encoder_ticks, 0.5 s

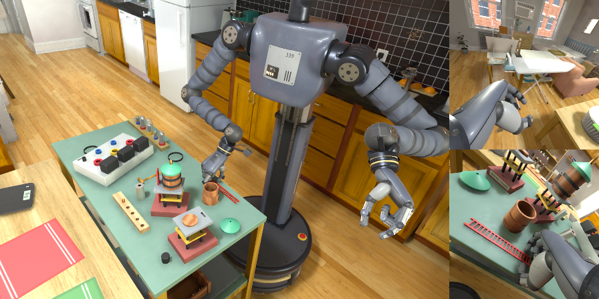R joints 14 35 -76 116 -15 -84 91, 331 -109 740, -1 0 -100, 98 -20 -1, 15, tips 17 26 106, 17 68 108, 6 43 75, -10 40 66, -21 39 60. L joints -12 59 14 128 17 -78 119, 498 461 1056, 72 -15 -68, -21 -98 0, 15, tips 15 -26 124, 15 -68 125, 6 -44 74, -10 -40 66, -22 -40 60. Torso joints 753. Base. Camera 1061 444 1547, -67 -47 -57, -60 80 6
2208,2447,1183,3364,1877,1091,3082,15,17,26,106,17,68,108,6,43,75,-10,40,66,-21,39,60,1914,2717,2209,3509,2239,1165,3397,15,15,-26,124,15,-68,125,6,-44,74,-10,-40,66,-22,-40,60,753,0,0,2048

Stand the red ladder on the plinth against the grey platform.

2207,2446,1183,3362,1877,1093,3082,8,18,31,106,18,62,108,6,43,75,-10,40,66,-21,39,59,1914,2717,2209,3509,2240,1165,3397,15,15,-26,124,15,-68,125,6,-43,75,-10,-40,66,-21,-40,60,753,0,0,2048
